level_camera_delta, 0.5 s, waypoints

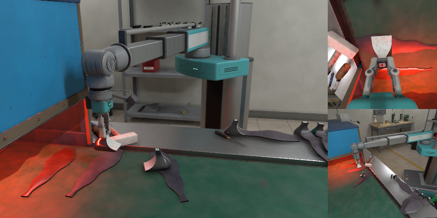R -170 314 742, 1 100 0, -23 0 -97, 16. Camera 407, 0 32 95, 100 1 0

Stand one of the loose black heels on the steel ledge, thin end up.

R579500594500500500484
